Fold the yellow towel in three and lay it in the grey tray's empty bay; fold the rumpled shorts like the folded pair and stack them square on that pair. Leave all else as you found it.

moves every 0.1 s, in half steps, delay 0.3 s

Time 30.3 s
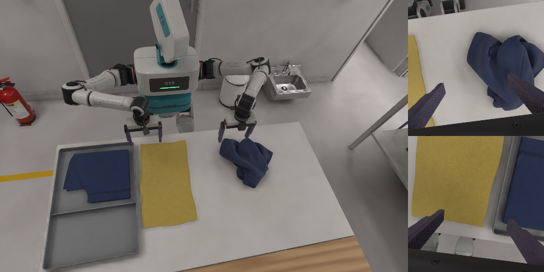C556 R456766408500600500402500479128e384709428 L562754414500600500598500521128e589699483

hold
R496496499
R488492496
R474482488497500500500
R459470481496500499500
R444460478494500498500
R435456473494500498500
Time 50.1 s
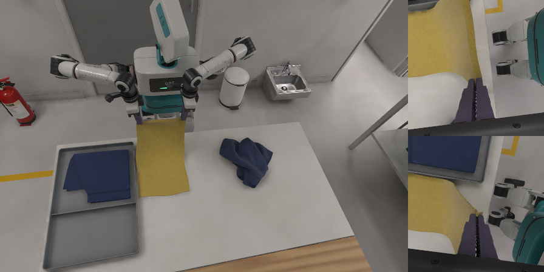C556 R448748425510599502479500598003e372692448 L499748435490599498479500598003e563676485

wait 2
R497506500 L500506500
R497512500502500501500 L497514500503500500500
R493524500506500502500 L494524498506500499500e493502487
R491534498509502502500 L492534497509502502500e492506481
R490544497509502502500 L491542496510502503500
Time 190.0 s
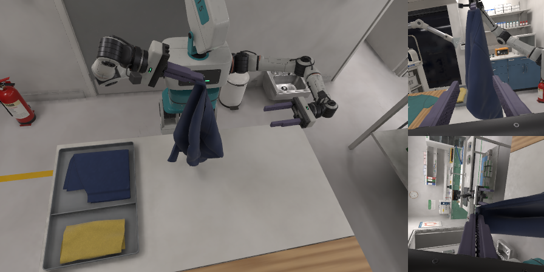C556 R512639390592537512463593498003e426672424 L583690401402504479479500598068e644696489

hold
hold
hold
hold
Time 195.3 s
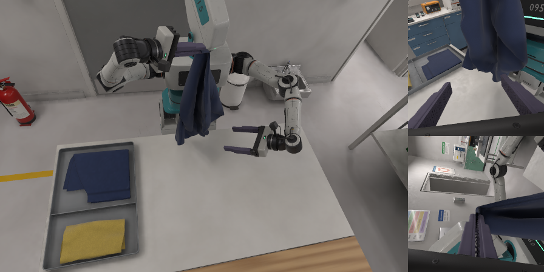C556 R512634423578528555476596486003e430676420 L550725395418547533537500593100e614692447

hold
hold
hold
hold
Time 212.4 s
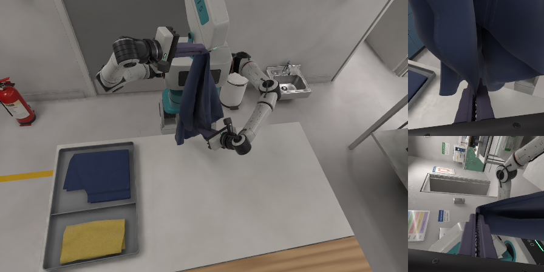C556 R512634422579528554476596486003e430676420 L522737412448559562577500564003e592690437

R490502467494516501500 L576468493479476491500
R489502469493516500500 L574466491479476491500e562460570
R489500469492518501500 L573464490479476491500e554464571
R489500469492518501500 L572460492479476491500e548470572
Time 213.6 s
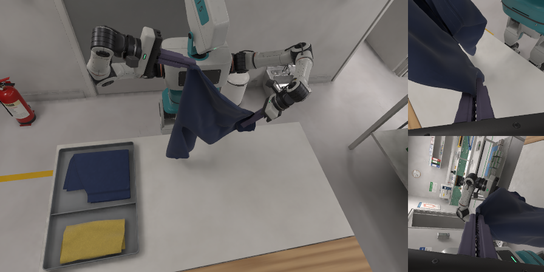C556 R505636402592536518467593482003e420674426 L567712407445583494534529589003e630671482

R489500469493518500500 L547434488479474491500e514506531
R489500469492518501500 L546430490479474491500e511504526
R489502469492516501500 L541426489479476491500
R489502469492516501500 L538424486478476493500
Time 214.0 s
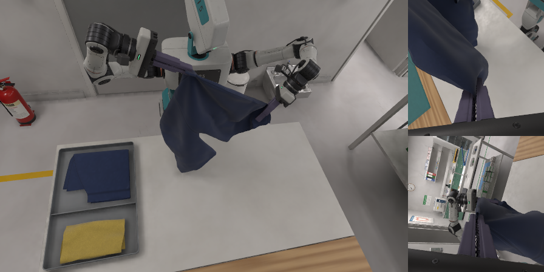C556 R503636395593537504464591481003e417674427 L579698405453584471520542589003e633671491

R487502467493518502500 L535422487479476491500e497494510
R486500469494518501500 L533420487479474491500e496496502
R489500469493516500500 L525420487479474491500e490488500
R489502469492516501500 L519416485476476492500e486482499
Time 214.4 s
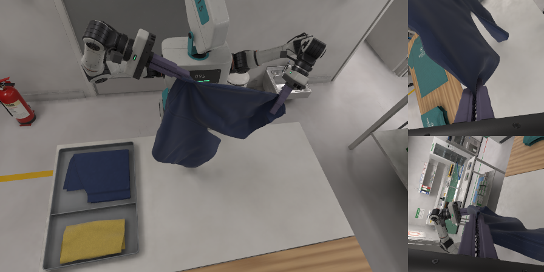C556 R501637388592538490461590481003e414674429 L588682402466580450507555583003e633669495

R487502467493518502500 L517414485476476492500e481478495
R487502470493518502500 L514414485479476491500e476474489
R488500473493516500500 L511420486480478493500e474472491
R488500476493514500500 L507430488482480494500e476476492
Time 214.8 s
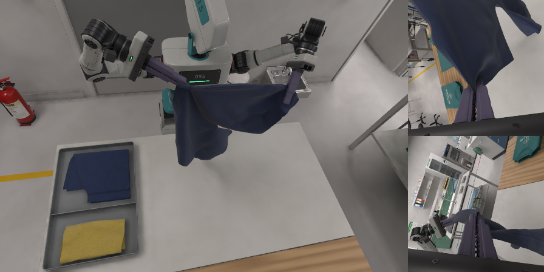C556 R498638381590538477457589481003e412674430 L593664399482572433496568573003e630666494

R492500481 L506448492487486497500e484486491
R496500489499506502500 L505468496491492498500e492494491
L505488496
R498500499
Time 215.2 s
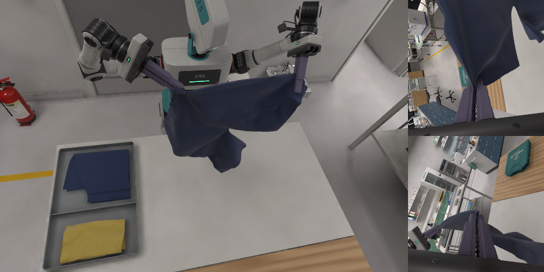C556 R496638376586537466455587482003e411674431 L595648396497562422489577562003e624661491

L502500501500500500500
hold
hold
hold
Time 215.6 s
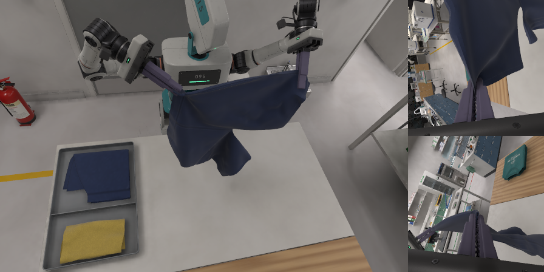C556 R496638375586537464455587482003e411674432 L595645396499560420487579560003e624660491

hold
hold
hold
hold
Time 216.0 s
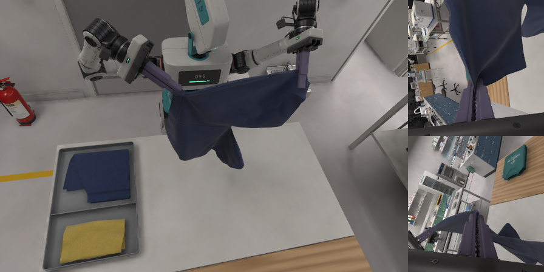C556 R496638374586537464455587482003e411674432 L595645396500560420487579560003e624660491

hold
hold
hold
hold
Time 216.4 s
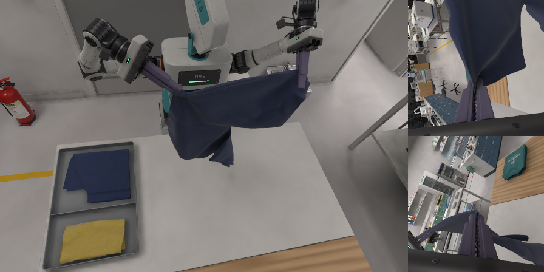C556 R496638374586537464455587482003e411674432 L595645396500560420487579560003e624660491

hold
hold
hold
hold
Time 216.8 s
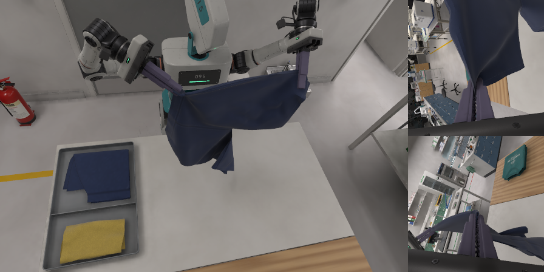C556 R496638374586537464455587482003e411674432 L595645396500560420487579560003e624660491

hold
hold
hold
hold
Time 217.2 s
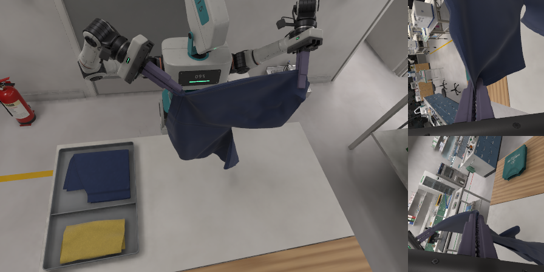C556 R496638374586537464455587482003e411674432 L595645396500560420487579560003e624660491

hold
hold
hold
hold
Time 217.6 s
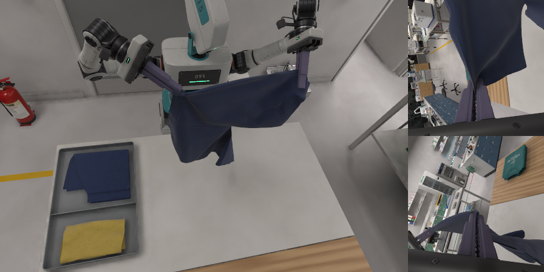C556 R496638374586537464455587482003e411674432 L595645396500560420487579560003e624660491

hold
hold
hold
hold
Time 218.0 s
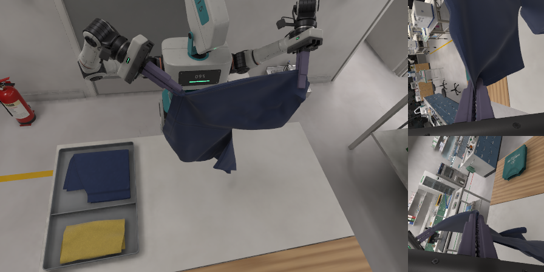C556 R496638374586537464455587482003e411674432 L595645396500560420487579560003e624660491

hold
hold
hold
hold
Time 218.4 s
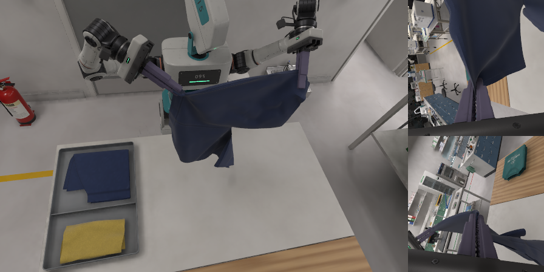C556 R496638374586537464455587482003e411674432 L595645396500560420487579560003e624660491

hold
hold
hold
hold
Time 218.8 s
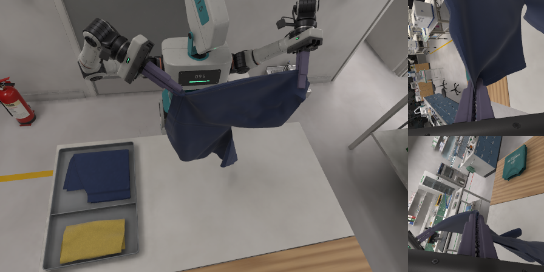C556 R496638374586537464455587482003e411674432 L595645396500560420487579560003e624660491

hold
hold
hold
hold
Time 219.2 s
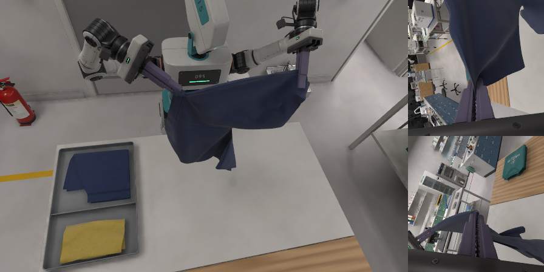C556 R496638374586537464455587482003e411674432 L595645396500560420487579560003e624660491

hold
hold
hold
hold
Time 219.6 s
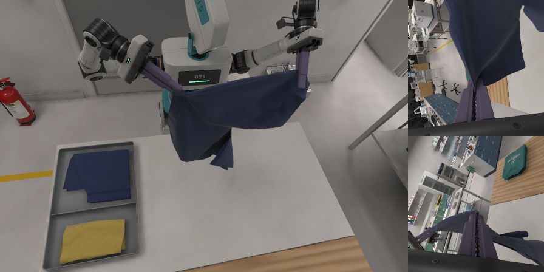C556 R496638374586537464455587482003e411674432 L595645396500560420487579560003e624660491

hold
hold
hold
hold
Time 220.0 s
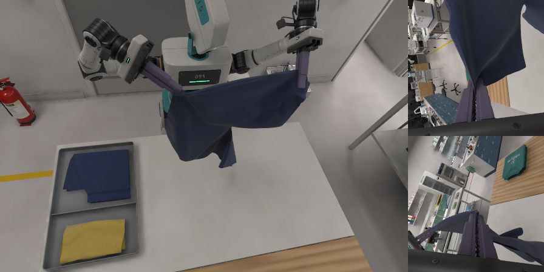C556 R496638374586537464455587482003e411674432 L595645396500560420487579560003e624660491

hold
hold
hold
hold
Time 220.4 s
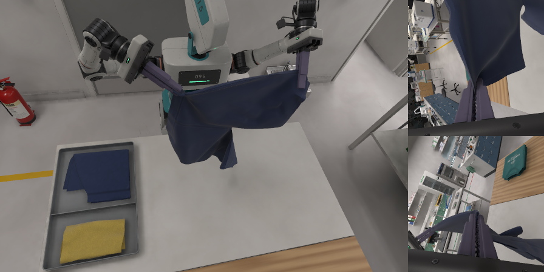C556 R496638374586537464455587482003e411674432 L595645396500560420487579560003e624660491

hold
hold
hold
hold
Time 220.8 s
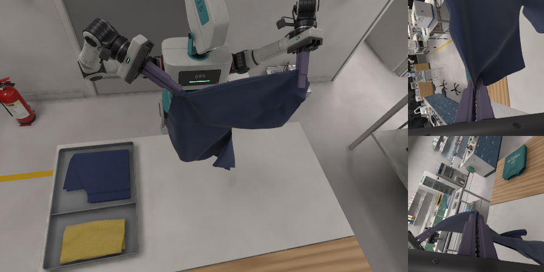C556 R496638374586537464455587482003e411674432 L595645396500560420487579560003e624660491

hold
hold
hold
hold
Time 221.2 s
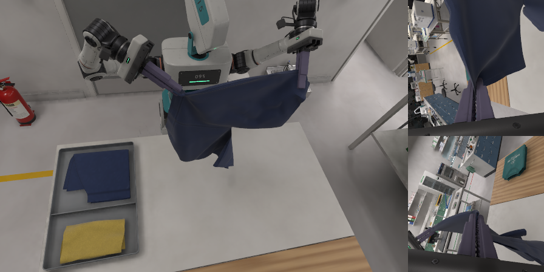C556 R496638374586537464455587482003e411674432 L595645396500560420487579560003e624660491

hold
hold
hold
hold
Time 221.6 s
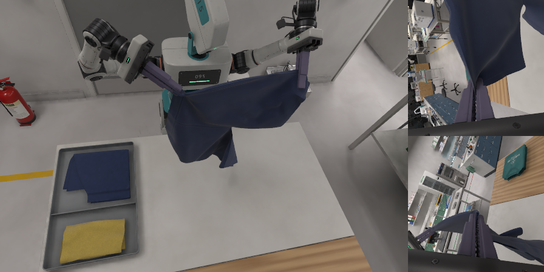C556 R496638374586537464455587482003e411674432 L595645396500560420487579560003e624660491

hold
hold
hold
hold
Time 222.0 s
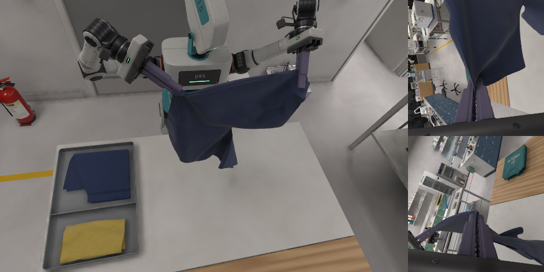C556 R496638374586537464455587482003e411674432 L595645396500560420487579560003e624660491

hold
hold
hold
hold
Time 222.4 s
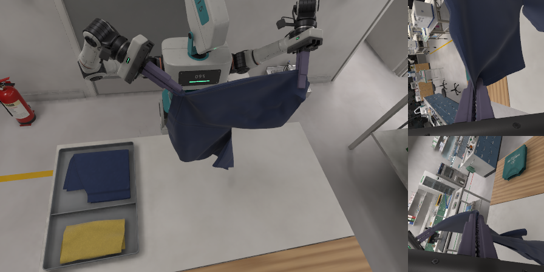C556 R496638374586537464455587482003e411674432 L595645396500560420487579560003e624660491

hold
hold
hold
hold
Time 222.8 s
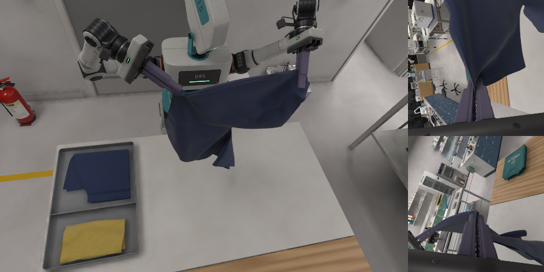C556 R496638374586537464455587482003e411674432 L595645396500560420487579560003e624660491

hold
hold
hold
hold
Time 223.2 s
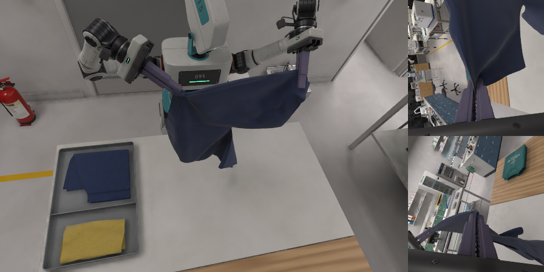C556 R496638374586537464455587482003e411674432 L595645396500560420487579560003e624660491

hold
hold
hold
hold
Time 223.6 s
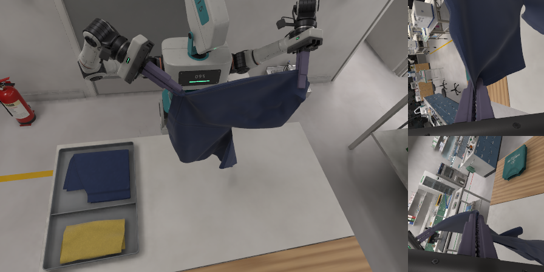C556 R496638374586537464455587482003e411674432 L595645396500560420487579560003e624660491

hold
hold
hold
hold
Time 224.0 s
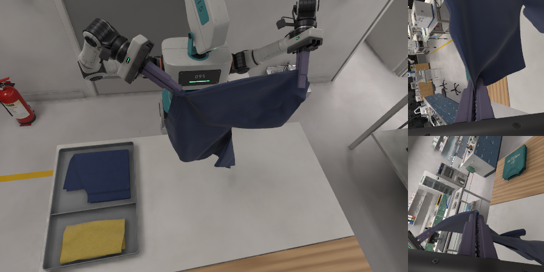C556 R496638374586537464455587482003e411674432 L595645396500560420487579560003e624660491

hold
hold
hold
hold
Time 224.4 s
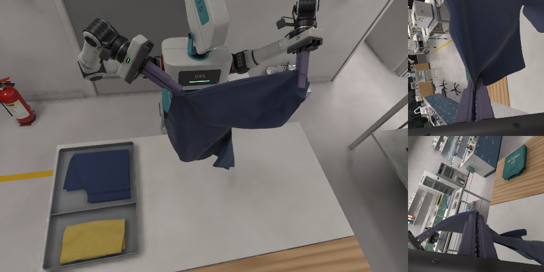C556 R496638374586537464455587482003e411674432 L595645396500560420487579560003e624660491

hold
hold
hold
hold
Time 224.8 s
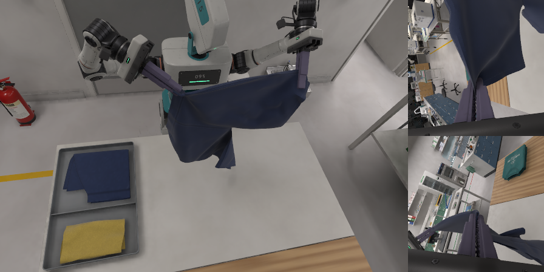C556 R496638374586537464455587482003e411674432 L595645396500560420487579560003e624660491

hold
hold
hold
hold
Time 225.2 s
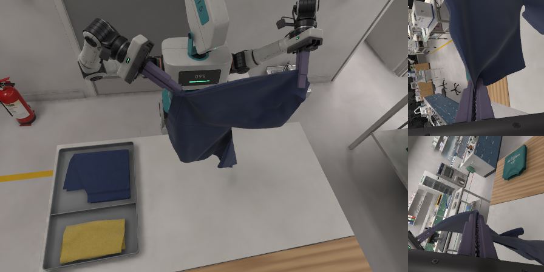C556 R496638374586537464455587482003e411674432 L595645396500560420487579560003e624660491

hold
hold
hold
hold
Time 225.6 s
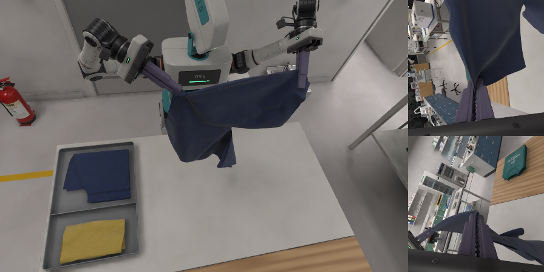C556 R496638374586537464455587482003e411674432 L595645396500560420487579560003e624660491

hold
hold
hold
hold
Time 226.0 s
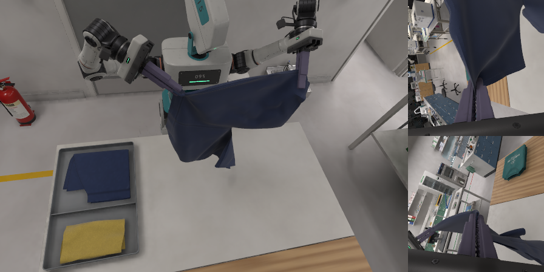C556 R496638374586537464455587482003e411674432 L595645396500560420487579560003e624660491

hold
L501510496502502501500
L500520490504504505500
R502498501504500498500 L499538482507508510500
R504498501 L495552474510510513500
R506498502507502498500 L490566467512514514500
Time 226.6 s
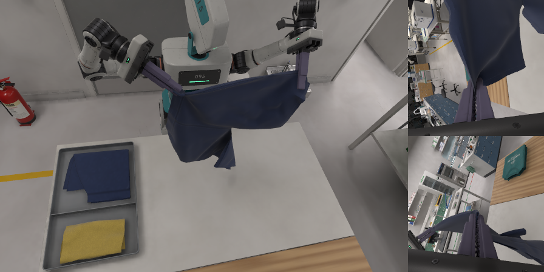C556 R496638374586537464455587482003e411674432 L595647395498561421487578561003e624661490

R503498502507502498500 L484572465514516518500
R505498504507500498500 L479572464514516521500
R505498504507500498500 L478570466514514518500
R503498502508500496500 L477568467514514518500
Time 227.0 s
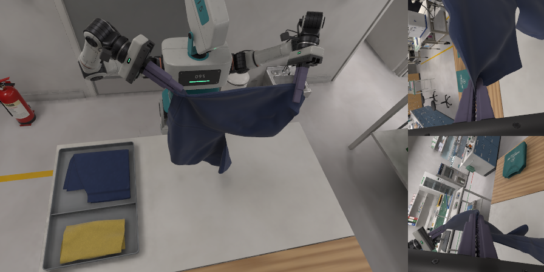C556 R497638375586537465456589486003e411674431 L593660388484567427484571569003e628667485

R502498504508500496500 L473566469514514518500e507526475
R502498501507500498500 L473566472514510521500e505524474
R502498501504500498500 L472564474514506521500e504524475
R500498503504500498500 L469562474516500522500
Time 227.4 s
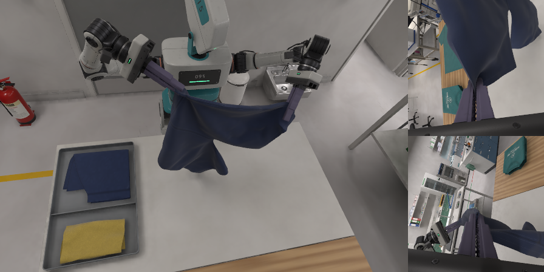C556 R498637375587537467458590491003e412674431 L589673381469570436483562576003e630672480

R499498504505500496500 L465560473516494522500
R498498503505500496500 L461558472517492523500
R499498502504500498500 L458558473517492523500
R499498502504500498500 L455558473517492523500
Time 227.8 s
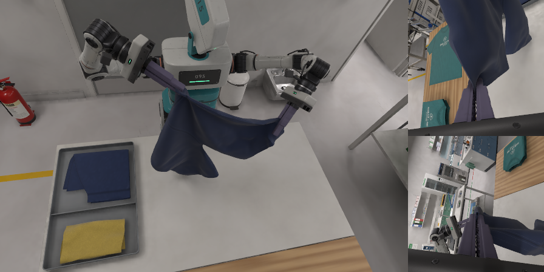C556 R498637376587537469459591495003e412673431 L581688374455571446474548584003e630678473

R500498503504502498500 L451558475517492523500
R499498504504502498500 L448554476516494522500
R499498504506500499500 L444554475516494522500
R499498504506500499500 L441552475517492523500
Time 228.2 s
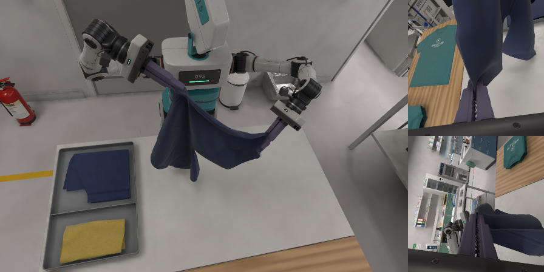C556 R498637376588537470460592498003e412674431 L572701368446569452462530587003e629684467

R499498504504500498500 L440552477517492523500
R499498504504500498500 L445546480515492519500e485518473
R499498504504500498500 L449538484512494517500e485516476
L463526489509496512500e489512484
